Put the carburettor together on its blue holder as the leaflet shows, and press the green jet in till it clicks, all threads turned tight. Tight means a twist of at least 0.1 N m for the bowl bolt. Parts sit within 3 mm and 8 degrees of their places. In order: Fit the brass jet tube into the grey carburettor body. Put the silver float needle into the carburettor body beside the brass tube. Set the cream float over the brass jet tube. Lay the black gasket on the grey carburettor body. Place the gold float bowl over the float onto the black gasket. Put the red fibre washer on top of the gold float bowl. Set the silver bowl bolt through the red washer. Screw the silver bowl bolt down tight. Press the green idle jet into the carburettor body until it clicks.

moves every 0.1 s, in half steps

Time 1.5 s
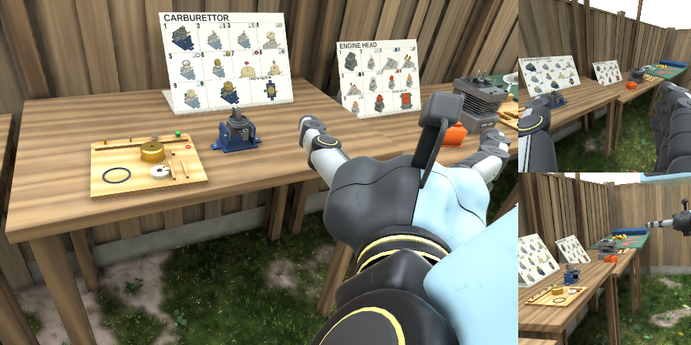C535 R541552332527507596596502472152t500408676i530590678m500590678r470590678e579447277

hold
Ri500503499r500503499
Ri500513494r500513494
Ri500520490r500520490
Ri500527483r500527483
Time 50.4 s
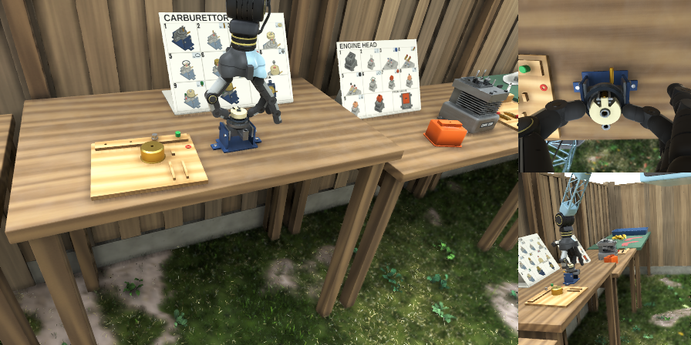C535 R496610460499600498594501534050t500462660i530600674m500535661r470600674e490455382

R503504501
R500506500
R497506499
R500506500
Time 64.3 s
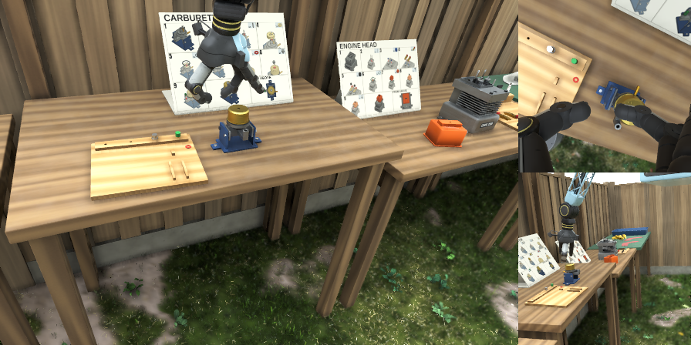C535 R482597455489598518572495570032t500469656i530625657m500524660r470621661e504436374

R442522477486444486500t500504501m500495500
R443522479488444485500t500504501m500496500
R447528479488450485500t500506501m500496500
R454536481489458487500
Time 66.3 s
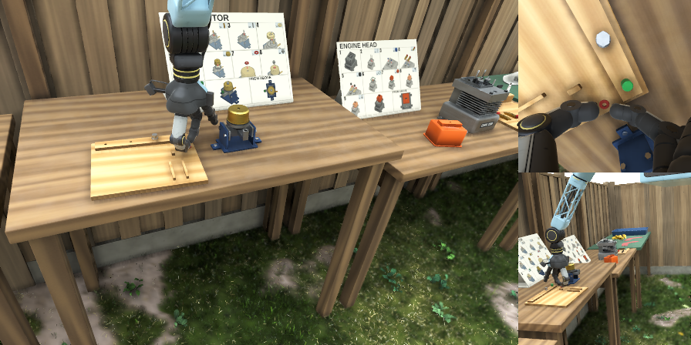C535 R465627447500600500520500598013t500480658i530625656m500517660r470625657e487462383

R500514500
hold
hold
Rt500501500m500498500
Rt500505500m500495500
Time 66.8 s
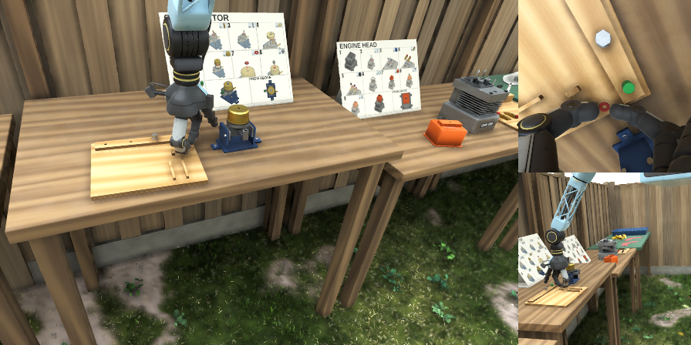C535 R465628447500600500520500598012t500481658i530625656m500516660r470625657e487464383

hold
Rm500495500
Rt500500499i500499501m500498499
Rt500501498i500495504m500495497r500496504
Rt500502498i500493506r500493506
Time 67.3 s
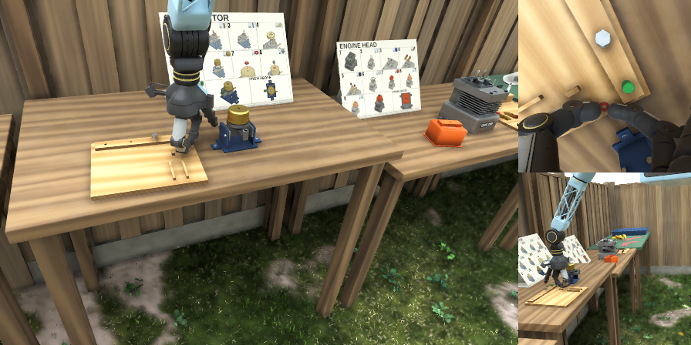C535 R465628447500600500520500598008t500482658i530624658m500514660r470624658e487464383

Rt500503498i500492506m500495497r500493506
Ri500492506r500492506
Ri500492506r500492506
Rt500503499i500492505m500495498r500492506
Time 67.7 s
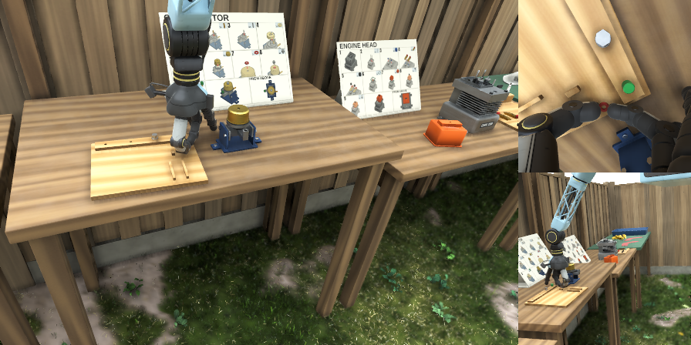C535 R465628447500600500520500598008t500482658i530614665m500514660r470614666e487464383

R500498500i500492505r500492505
R500488500i500492505r500495503
R500474500
R502450499i500494504r500496502
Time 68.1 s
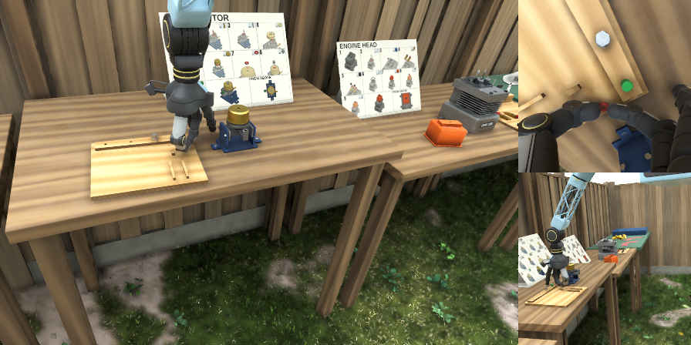C535 R465626447500600500520500598008t500482658i530604671m500514660r470607670e487462383

R502430499
R505412502r500496502e515426490
R510408503r500496502e522426485
R522408507e527430481
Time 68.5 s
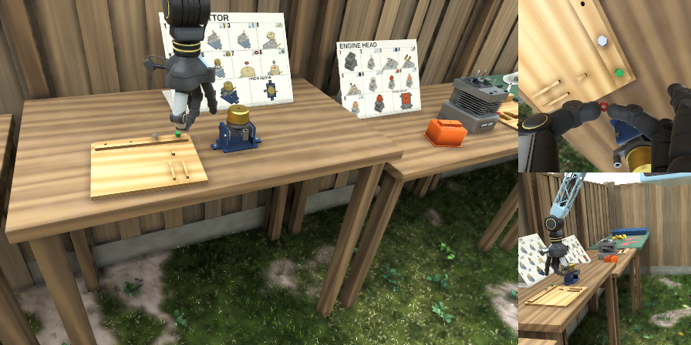C535 R466610448500600501520499598008t500482658i530601674m500514660r470602673e490447381

R532414511498502501500e529442481
R546432521e533462481
R559458525498502501500e539490485
R575484534498504501500e546518487
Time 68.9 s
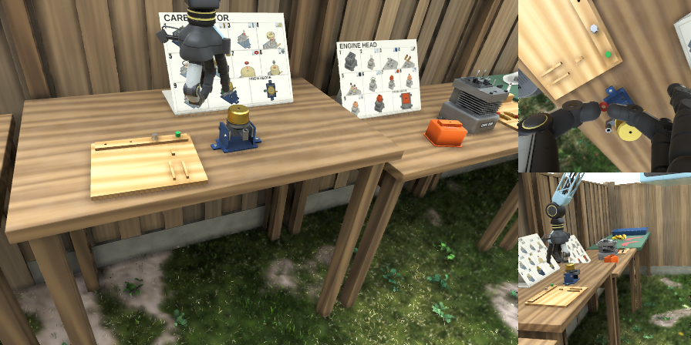C535 R475596451500600500521500598008t500482658i530600674m500514660r470601674e496438377

R587502538500506500500e547540493
R589514537
R579516534500504500500
R553518523
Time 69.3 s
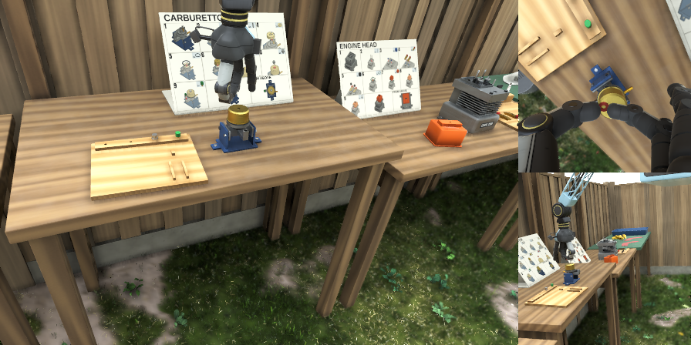C535 R492597459500600500525500597008t500482658i530600674m500514660r470601674e505447376

R528518513
R508512505
hold
hold
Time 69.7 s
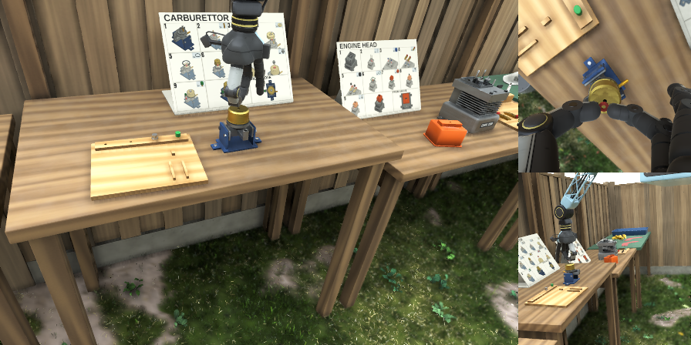C535 R496600461499600500525501597008t500482658i530600674m500514660r470601674e506451376

hold
R500506500
R501512502
R501518502
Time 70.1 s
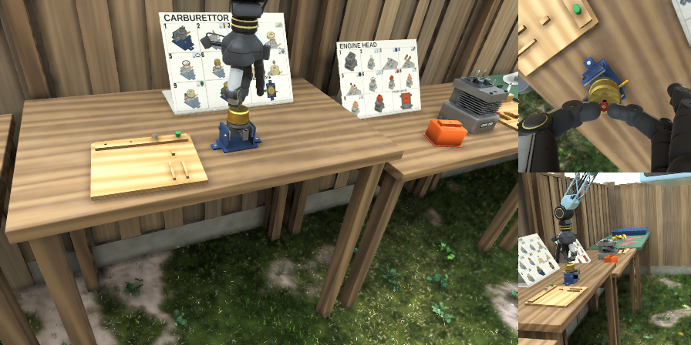C535 R496601461500600500525500597008t500482658i530600674m500514660r470601674e506452376

R501518502
R498516501
R498510501
R500504500
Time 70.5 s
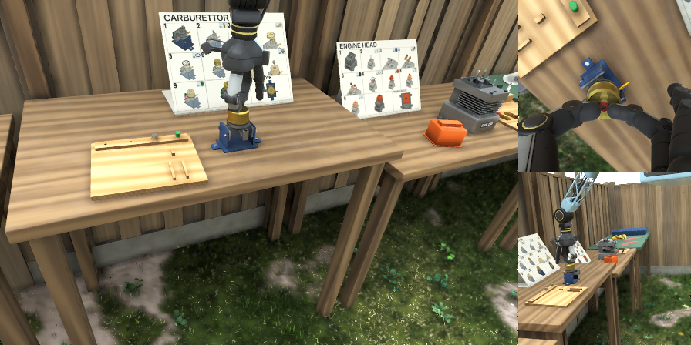C535 R496604461500600500525500597008t500482658i530600674m500514660r470601674e505455377

hold
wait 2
Rm500497498
Rt500501500m500499500
Rt500499500m500501500
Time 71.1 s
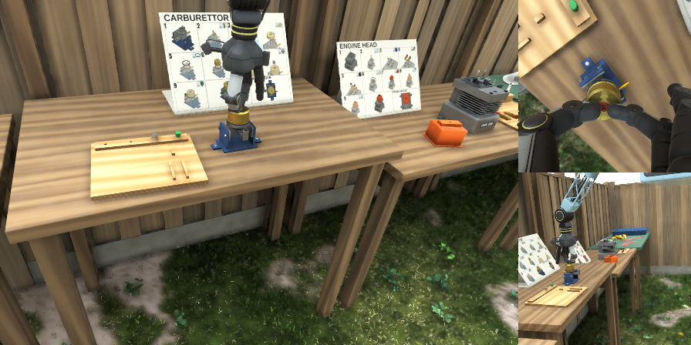C535 R496604461500600500525500597008t500482658i530600674m500514660r470601674e505455377

hold
Rt500498500m500501500
Rt500497500i500504498m500504500r500504498
hold
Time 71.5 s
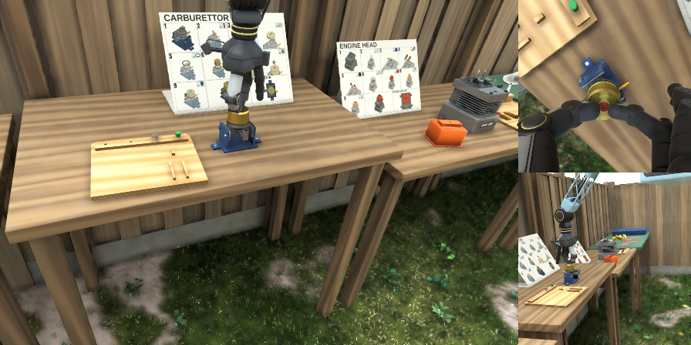C535 R496604461500600500525500597011t500481658i530601674m500515660r470601673e505455377

Rt500498500i500505497r500505497
Ri500504497m500501500r500504497
Ri500508495r500508495
Rt500501500i500508495r500508495
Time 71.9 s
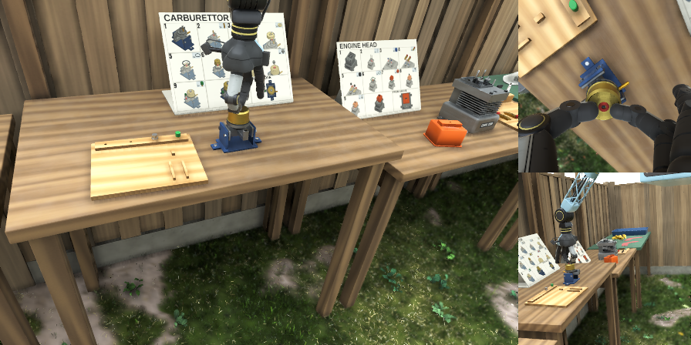C535 R496604461500600500525500597015t500479658i530608670m500517660r470608669e505455377

Ri500508495r500508495
Ri500509493r500509493
R498498501i500508494r500508494
R497490499
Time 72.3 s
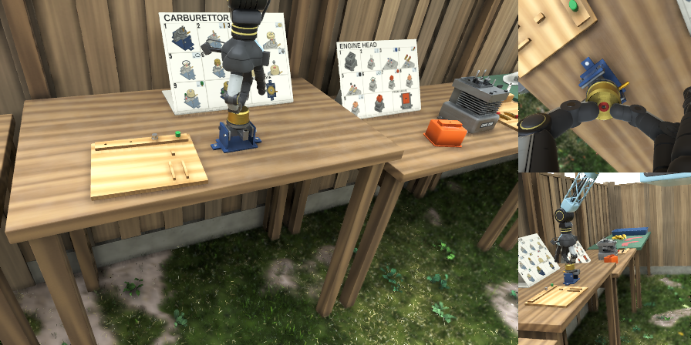C535 R496604461500600500525500597014t500480658i530619662m500517660r470618662e505455377

R493482498501504502500i500503497r500504497
R476478494503512503500i500502498r500503498
R455480489507522506500i500504497r500503498
R430486486510534509500i500505496e490456497
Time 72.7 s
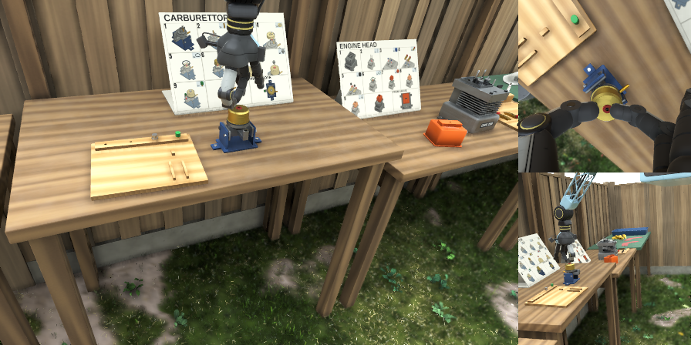C535 R493601460498600502530499595014t500480658i530619662m500517660r470623658e504449376

R413492479511544513500i500504496r500501499e477454502
R401498475512552515500i500502498e462452506
R392500474513556517500r500502498e440450512
R387502472515556518500
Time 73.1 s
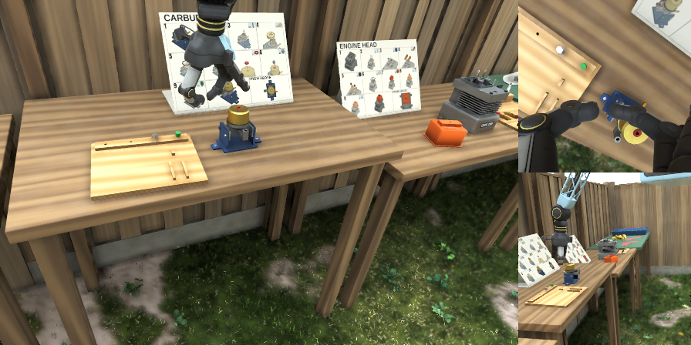C535 R472600456491599513564496577014t500480658i530624657m500517660r470623659e496439378

R388500474515556518500
R397508475515552516500r500503497
R409520479511546513500
R430542486508534510500
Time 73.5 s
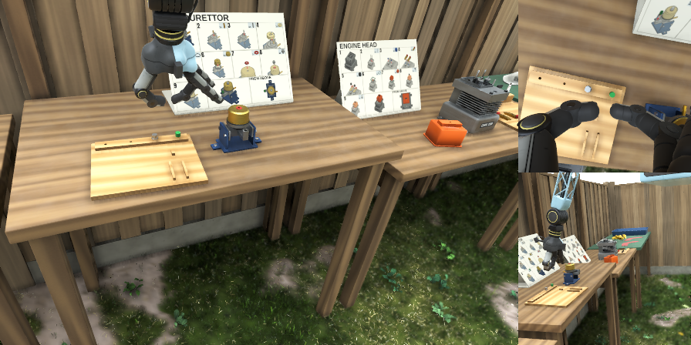C535 R450601451488595527588498548014t500480658i530624657m500517660r470622659e475432381

R452560490507524506500
R474572493504514505500
R484570497503508503500
R495558498
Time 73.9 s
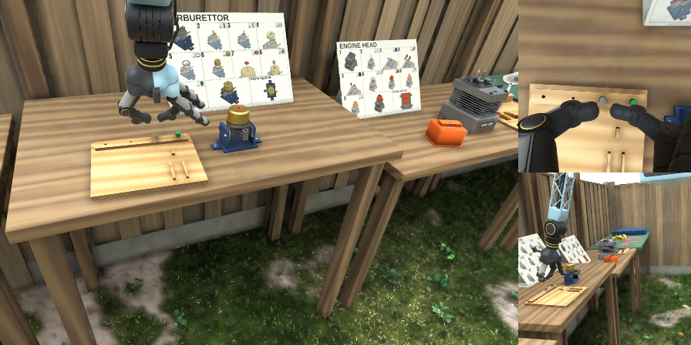C535 R443615450488594531593500536014t500480658i530624657m500517660r470622659e465442384

R497540499
R499520498
hold
hold
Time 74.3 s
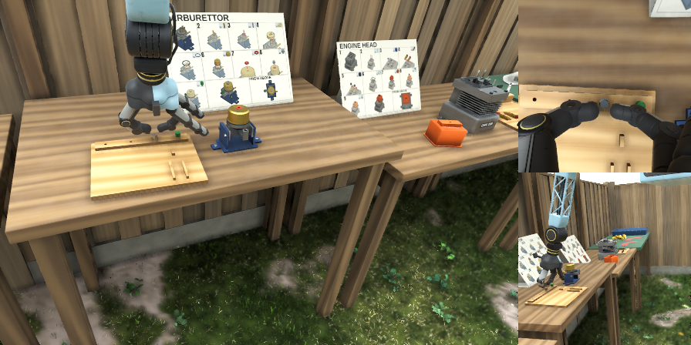C535 R443620450488594532593500536014t500480658i530624657m500517660r470622659e464447385

R500508500
R499516503
R501518502
R501512502
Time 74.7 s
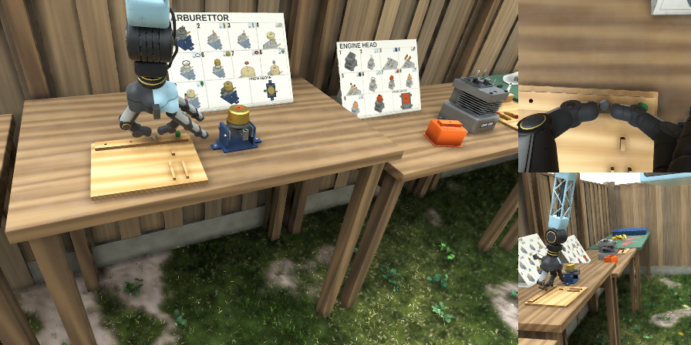C535 R443622450488594532593500536014t500480658i530624657m500517660r470622659e464449386

R499510498
R499508498
hold
hold
